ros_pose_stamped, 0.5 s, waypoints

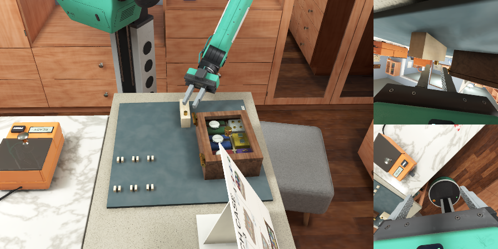R 575 60 347, 0 0 -100, 0 -100 0, 110. L 243 557 74, 93 11 -34, -12 99 -1, 26. Base. Camera 1043 1043 796, -64 -40 -66, -54 84 1
right_pose: {position: {x: 0.5752, y: 0.0597, z: 0.3471}, orientation: {x: 1.000, y: 0.000, z: -0.001, w: 0.001}}
right_gripper: {position: 0.1100}
left_pose: {position: {x: 0.2433, y: 0.5566, z: 0.0740}, orientation: {x: -0.052, y: 0.817, z: 0.028, w: 0.573}}
left_gripper: {position: 0.0261}
base: {forward: 0.0000, left: 0.0000, turn_left: 0.000}

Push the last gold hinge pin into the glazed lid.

right_pose: {position: {x: 0.5750, y: 0.0598, z: 0.3471}, orientation: {x: 1.000, y: 0.000, z: -0.001, w: 0.000}}
left_pose: {position: {x: 0.2710, y: 0.5605, z: 0.0636}, orientation: {x: -0.044, y: 0.818, z: 0.031, w: 0.572}}
base: {forward: 0.0000, left: 0.0001, turn_left: 0.000}
